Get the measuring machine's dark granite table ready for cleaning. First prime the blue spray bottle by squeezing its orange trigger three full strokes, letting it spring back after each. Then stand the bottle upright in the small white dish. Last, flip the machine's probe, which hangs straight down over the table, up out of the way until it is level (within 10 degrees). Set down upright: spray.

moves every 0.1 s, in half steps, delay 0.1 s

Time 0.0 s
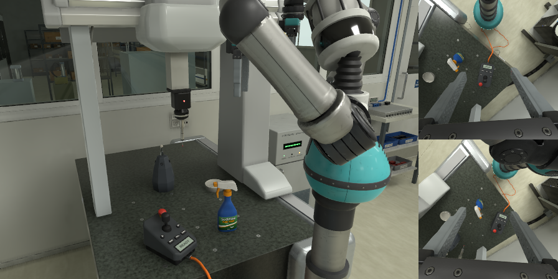C519 R560527505500600499467499406080e621491519 L519540467500600499467500406080e512494401

hold
R500504498 L500504498
R500514500e500514500 L500514500e500514498
R500528500e500530500 L500528500e500530500
R500542500e500542500 L500542500e500542500
R500550500e501546502 L500550500e498546500
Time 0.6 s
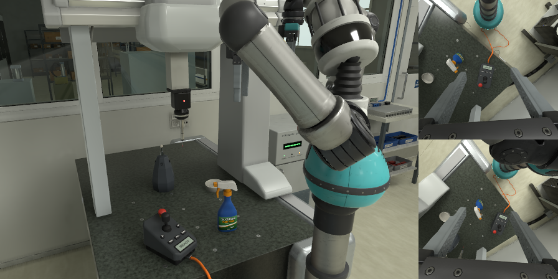C519 R560532504500600499467499406080e621495519 L519545467501600500467500406080e512497401

R500554500e503548503 L500554500e496546499
R500546500e501544502 L500546500e498544500
R500540500e500542500 L500542500e500542500
R500538500e500540500 L500540500e500540500
R500540500e500540500 L500540500e500540500
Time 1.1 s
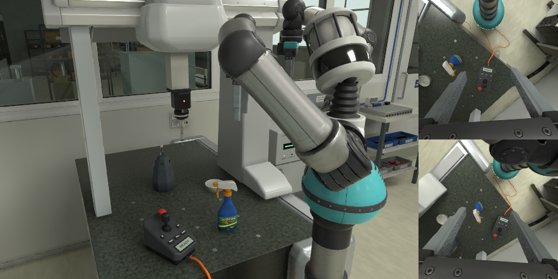C519 R560546504500600499467499406080e622509519 L519559467500600500467500406080e512511401

R500542500e500540500 L500540500e500540500
R500542500e500542500 L500540500e500542500
R500540500e500542500 L500540500e500542500
R500540500e500542500 L500540500e500542500
R500534500e499538496 L500534500e502538500
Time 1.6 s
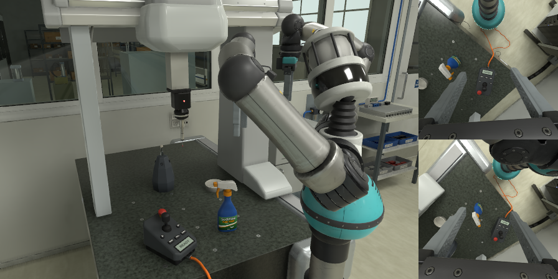C519 R560557504500600499467499406080e622520519 L519570467501600500467500406080e512522401

R500522500e497530493 L500522500e506530501
hold
hold
hold
hold
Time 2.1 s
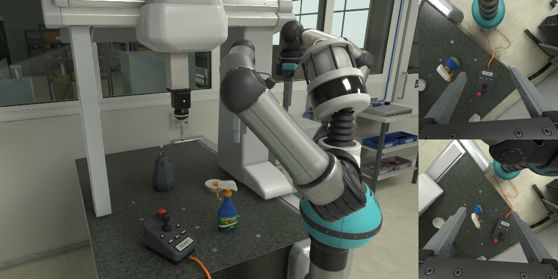C519 R560560504500600499467499406080e621524519 L519572467500600500467500406080e513526401

hold
R480514508499504504500e486510525
R457528517496508507500e476516540
R434542526493512513500e473514537
R419550530490514518500e474512531
R409556530489518522500
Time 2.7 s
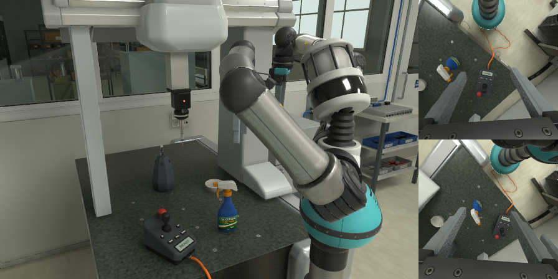C519 R552565508495600497462495408080e617526525 L519572467500600500467500406080e513526401

R402560532486520525500
R400564534482522531500
R400564532480524534500
R399566527476528540500
R399566526471530545500e500560545
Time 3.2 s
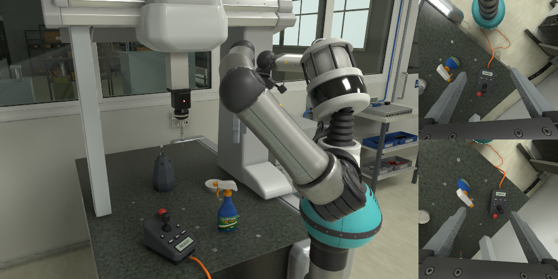C519 R524583516466593484448468421080e610536538 L519572467500600500467500406080e513526401

R409562522466530549500e512576546
R420556516461530552500e519588543
R434548509457530551500e523584534
R446540502456530549500
R460532497454528547500
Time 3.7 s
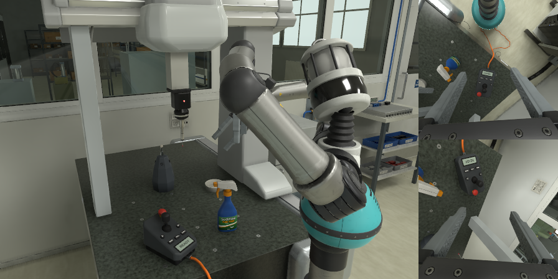C519 R504598520429565473453427450080e613553547 L519572467501600500467500406080e513526401

R471528491454524547500
R484526490453524544500
R494524492449524543500
R499520494447526541500
R507520489445526540500
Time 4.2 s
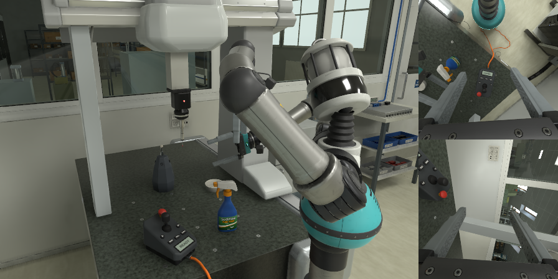C519 R497606517404512475486401504080e611569552 L519572467501600500467500406080e513526401

R513522489444524536500
R515520487442524536500
R519522488441524533500
R526524488441526531500
R529526490440526527500
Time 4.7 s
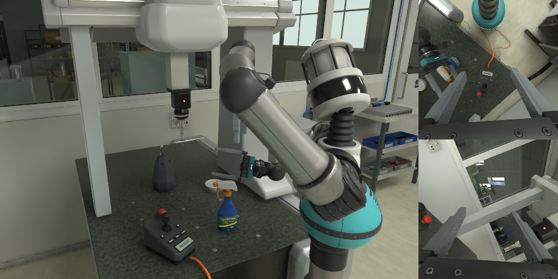C519 R501612514403474503523419554080e610606548 L519572467501600500467500406080e513526401

R529530490439528523500
R529536492440530521500
R528540494442532519500
R527544498441536515500
R524550502442538511500e483582397
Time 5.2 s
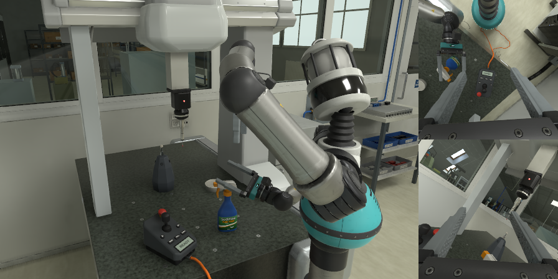C519 R509621512417470546555464576080e610636525 L519572467501600500467500406080e513526401

R521556505445542508500e473572395
R517560508448546502500e467562389
R513566513451550499500e455550387
R509570514454554495500e441538392
R505568515461554491500e433526400
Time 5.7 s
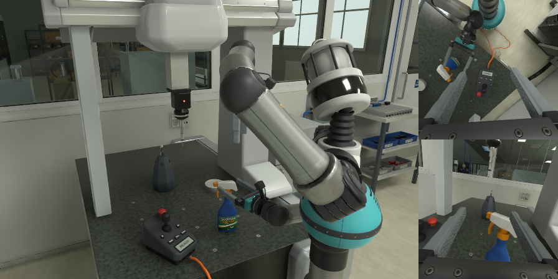C519 R514637514447500585585500553080e600651496 L519572467500600499467500406080e513526401

R500562516470550489500e438514399
R498552516478540491500e448506416
R497538512483530492500e457500438
R498522508491516494500e473498465
hold
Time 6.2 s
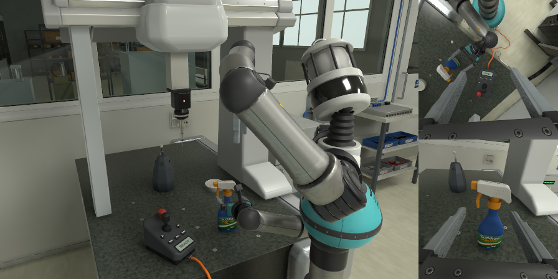C519 R513650518483524596598500518080e587653477 L519573467500600499467500406080e513526401

R500502500500500500500
hold
R500502502
R495516521504502501500
R491532547506504501500
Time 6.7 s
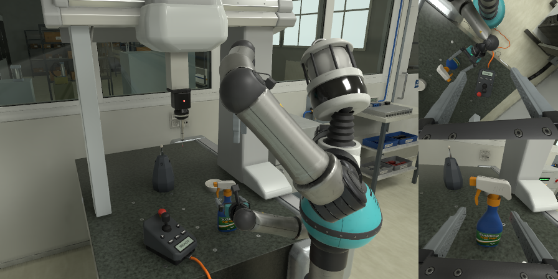C519 R513651518483524596599500517080e587653478 L519572467500600500467500406080e513526401

R485532571508504502500
R487522581506504501500
R489510573504502501500
R493500556502500500496
R497492532
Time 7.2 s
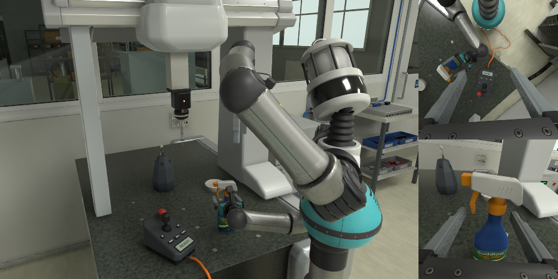C519 R510658535487518597599500514080e585653486 L519572467500600500467500406080e513526401

R499484514
R500488502
R500496500
hold
R500500500500500500494
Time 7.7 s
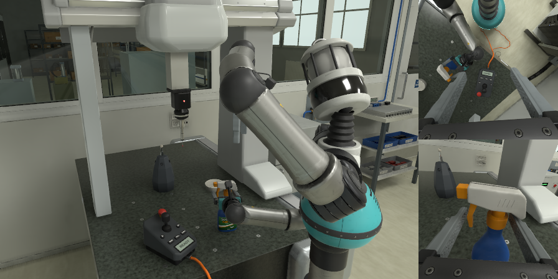C519 R509655539486518597599500514076e584652489 L519572467501600500467500406080e513526401

hold
hold
hold
R500500500500500500474
hold
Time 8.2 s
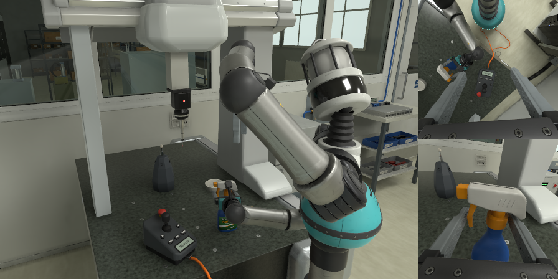C519 R509655539486518597599500514063e584652489 L519572467501600500467500406080e513526401

hold
hold
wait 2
R498500500500500502518
hold
hold
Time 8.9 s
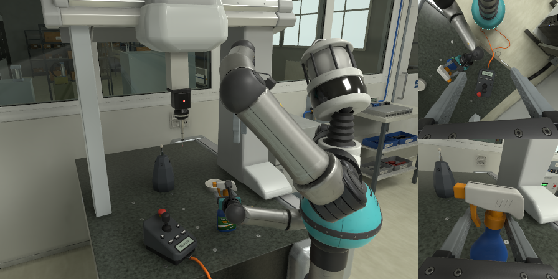C519 R509655539486518597599500514065e584652489 L519572467500600500467500406080e513526401

hold
R502500500500500500473
hold
R500500500
hold
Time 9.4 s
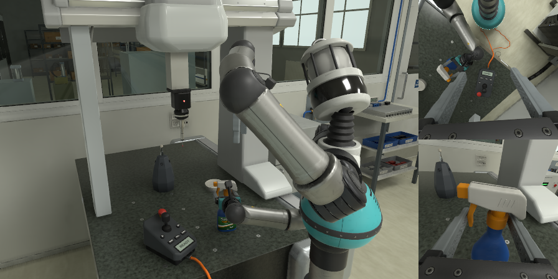C519 R509655539486518597599500514063e584652489 L519572467501600500467500406080e513526401

hold
hold
hold
hold
R498500500500500502518
hold
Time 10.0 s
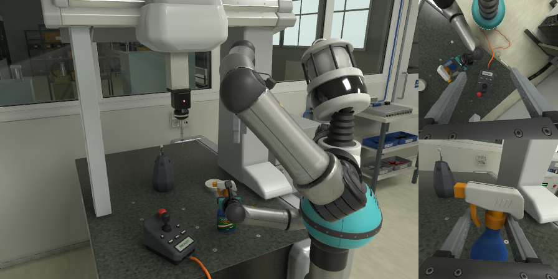C519 R509655539486518597599500514063e584652489 L519572467500600500467500406080e513526401

hold
hold
R500500500500500500473
hold
hold
R502500500
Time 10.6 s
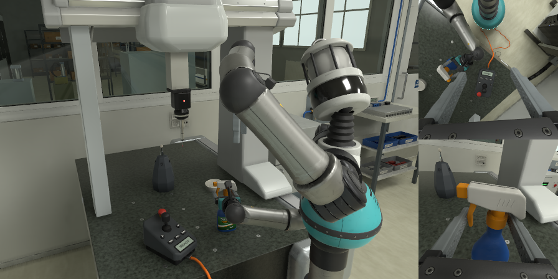C519 R509655539486518597599500514061e584652489 L519572467501600500467500406080e513526401

hold
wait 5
R498498500
hold
hold
hold
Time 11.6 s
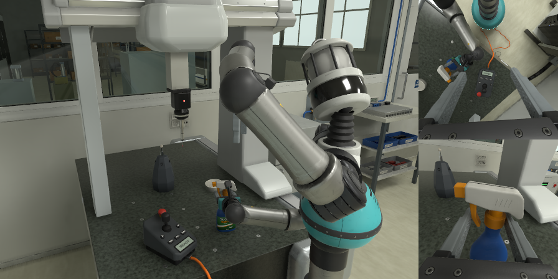C519 R509655539486518597599500514053e584652489 L519572467501600500467500406080e513526401

R500498500500500500518
hold
hold
hold
hold
hold
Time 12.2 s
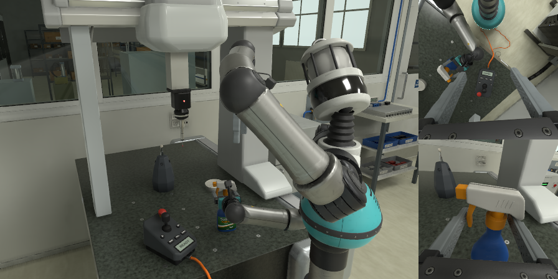C519 R509655539486518597599500514071e584652489 L519572467500600500467500406080e513526401

hold
hold
R500502500
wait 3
R498508500
R497516497500500500509
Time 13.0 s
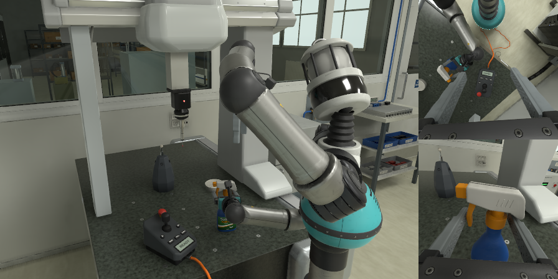C519 R509656539487518597599500514071e584652489 L519572467500600500467500406080e513526401

R499512485
R502504474
R505500460500502500500
R508500457500504500500
R517500473
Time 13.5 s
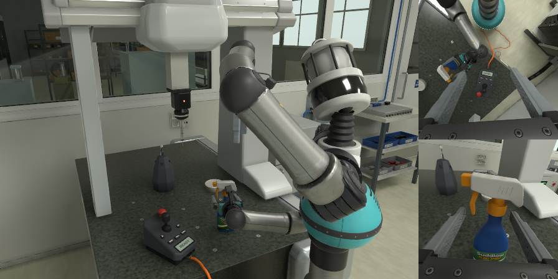C519 R510657532488518598599500513080e584653484 L519572467500600500467500406080e513526401

R526498494
R520498501
hold
R500500500
R500500502500500500463
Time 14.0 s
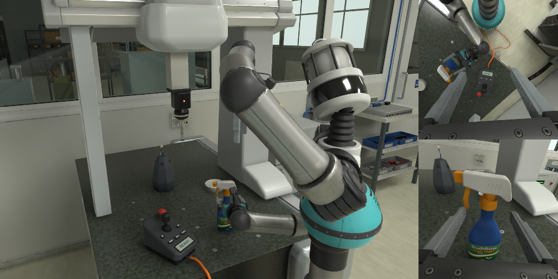C519 R514657531488519598599500512080e587653483 L519573467501600500467500406080e513526401

hold
hold
hold
hold
hold
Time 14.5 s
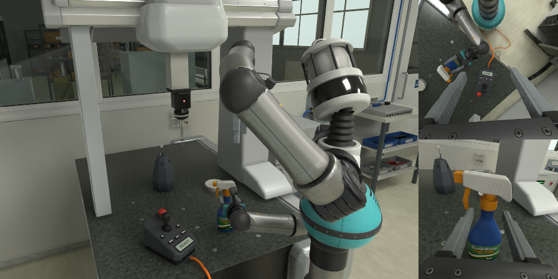C519 R514657531488519598599500512043e587653484 L519572467501600500467500406080e513526401

R500500502
R498500516
R496500534
R495500540
R496498534
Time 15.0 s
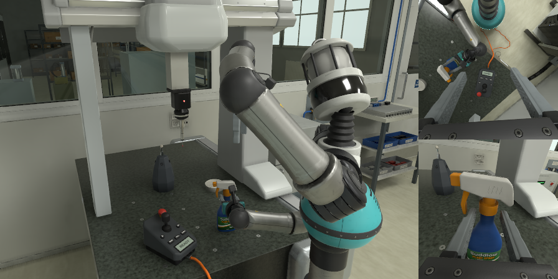C519 R513657537488519598599500512043e587653487 L519572467500600500467500406080e513526401

R498492518
R501490506
R500492500
hold
hold
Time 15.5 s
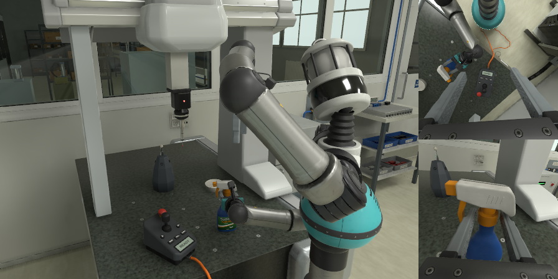C519 R513656539488519598599500512043e587653488 L519572467500600500467500406080e513526401

R500500500500500500497
hold
R500500500500500500480
hold
hold
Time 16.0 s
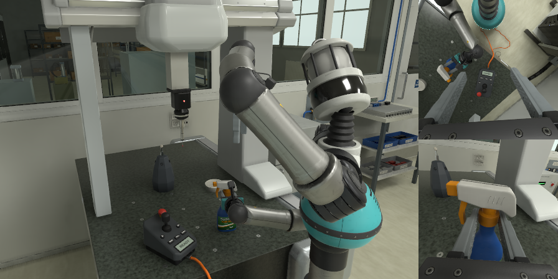C519 R512656539488519598599500512033e587653488 L519572467501600500467500406080e513526401

hold
R500498500
R500478498
R501454502
R496434518502496500500
R493430537502492500500e495496538
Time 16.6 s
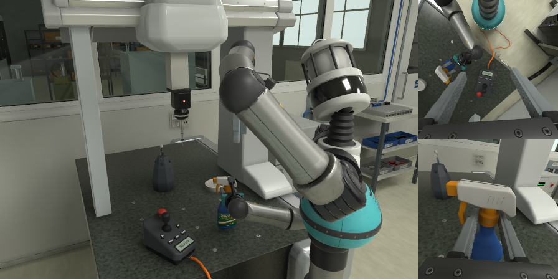C519 R512648540487519597599500513033e586652489 L519572467501600500467500406080e513526401

R489446565500484502500
R486470587500480502500
R485486597502478500500
R485492599502476499500
R485496599500476500500
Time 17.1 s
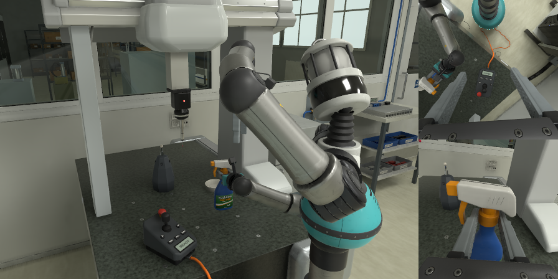C519 R508641563470519593595500531033e591649507 L519572467501600500467500406080e513526401

R485496599500476500500
R485496599500476500500
R487496600500476500500
R487496598500478500500
R487496600500478498500
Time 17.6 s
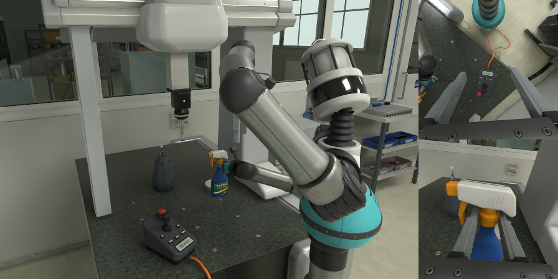C519 R504641589450519584586501551033e599638525 L519572467500600500467500406080e513526401

R485496597502476500500
R487496600502476500500
R489498598500478500500
R489494598500480500500
R492496595500484500500
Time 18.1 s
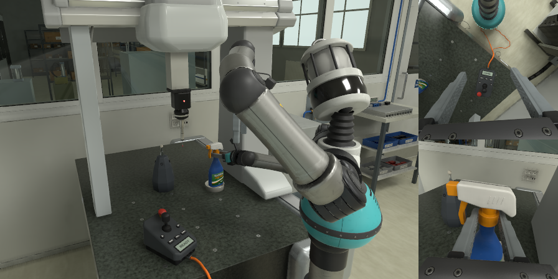C519 R499641615433518572573500568033e598624540 L519573467500600500467500406080e513526401

R496500587500490500500
R501512566
R502520544
R501516521
hold
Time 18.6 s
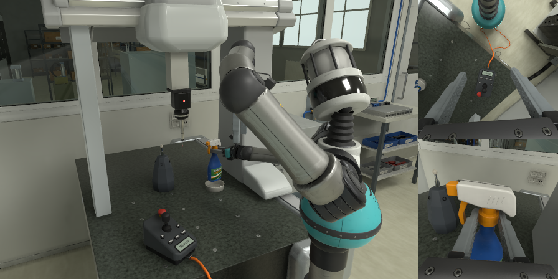C519 R498644630429518568570500572033e588619544 L519573467500600500467500406080e513526401

hold
hold
hold
R501508494
R502520490
R502534492
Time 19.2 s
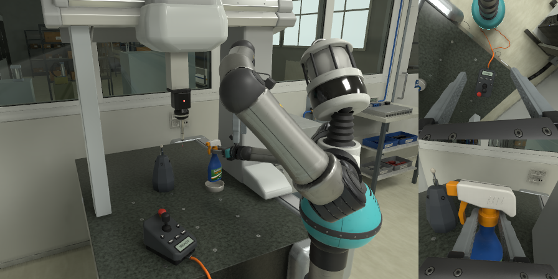C519 R498646630430519568570500572033e588621543 L519573467501600499467500406080e513526401

R500540498
R500538500
R500530498
R500518498
R500510500500500500510
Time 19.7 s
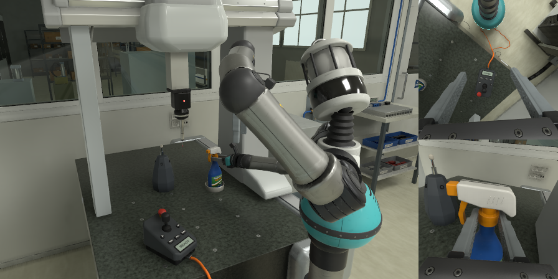C519 R498655629429518568570500572033e582625539 L519573467501600499467500406080e513526401

R500504500
hold
R502506499
hold
hold
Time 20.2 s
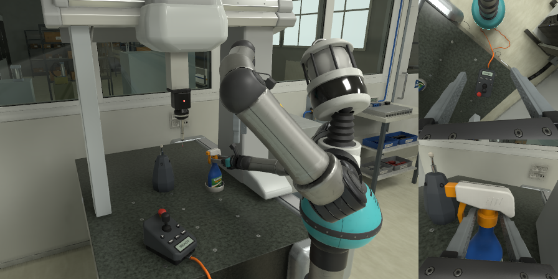C519 R498656629429518568570500572043e582625538 L519572467500600500467500406080e513526401

hold
R501506496
R506510493
R517508481
R529500466
R531486446
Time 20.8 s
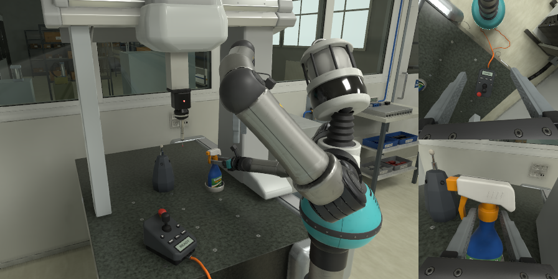C519 R501658626429519568570500572043e589629536 L519573467501600500467500406080e513526401

R520474431
R494458422502498500500e553516477
R467446422503494503500e527514482
R454442423506490508500e511512486
R452442423508488510500e505512487
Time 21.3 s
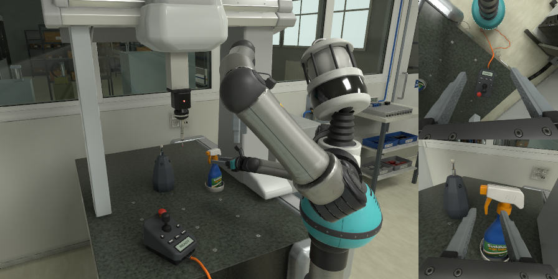C519 R500647607428516567568500573043e601633532 L519573467501600500467500406080e513526401

R455440422508488510500
R454440423508488510500
R452440425508488510500
R452438427508486510527
R449436430508486510500
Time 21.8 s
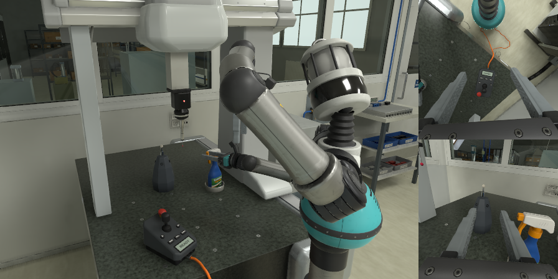C519 R488631587420505559560501580043e599635529 L519572467501600500467500406080e513526401

R446434434508488510500e466506496
R444434440508488510500
R445438446508488510500
R453444456506490508500
R463456467503494505500
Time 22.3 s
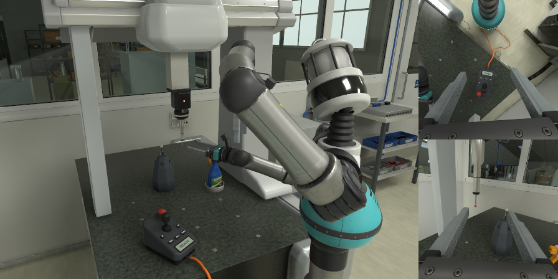C519 R474614570414493550550500586070e589635530 L519572467500600500467500406080e513526401

R477476482
hold
R500500500
hold
R498498501
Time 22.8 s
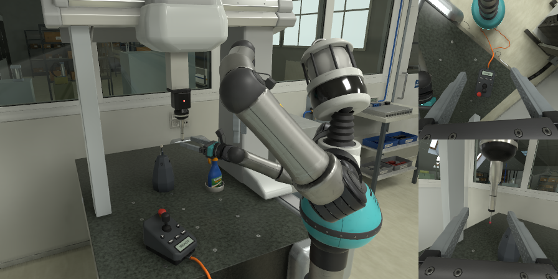C519 R470609567413492549549500587070e586634530 L519573467500600500467500406080e513526401

R476496513
R453494524
R438492527
R437494524
R451496507
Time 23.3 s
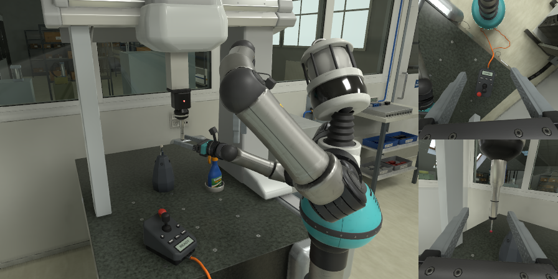C519 R459608571413491548549500587070e574631532 L519573467500600500467500406080e513526401

R471498485e469504484
R496500466e494516480
R515498454
R526492440
R529480429
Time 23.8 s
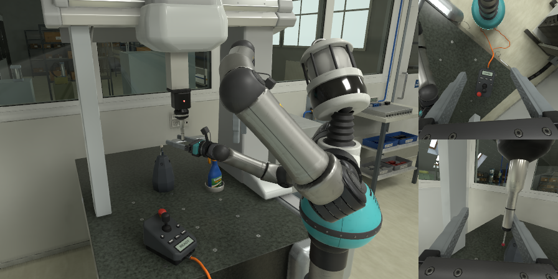C519 R456607566413492549549500587070e572633528 L519572467500600499467500406080e513526401

R530464427
R527452430
R520440443
R515436454e486488509
R510434465e479484511
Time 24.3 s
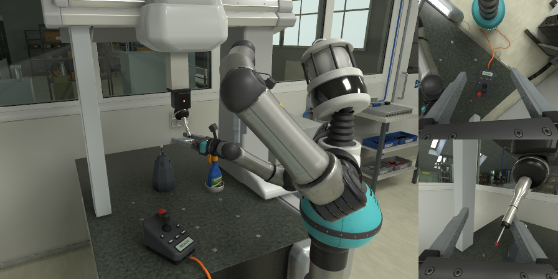C519 R464598550413492549549501587071e575635527 L519572467501600499467500406080e512526401

R506442477e478482513
R503452486502498500500e481482512
R501466494
R500482498
hold
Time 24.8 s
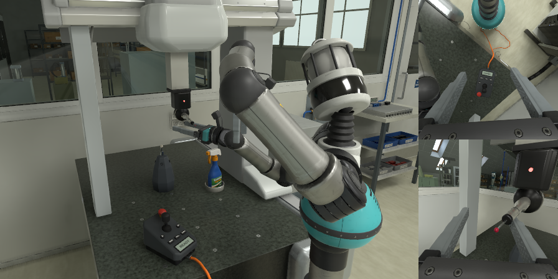C519 R466584545413491548548500588070e570631530 L519572467500600500467500406080e513526401

hold
hold
hold
R502514499500500500510
R508530494
R524550475500500498500
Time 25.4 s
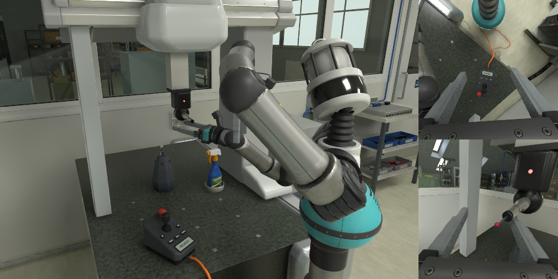C519 R466587544413491548548500588080e572632529 L519572467501600500467500406080e513526401

R541562456
R553562441e558548456
R556552435e559544452
R547534447e546530462
R533520463e533518473
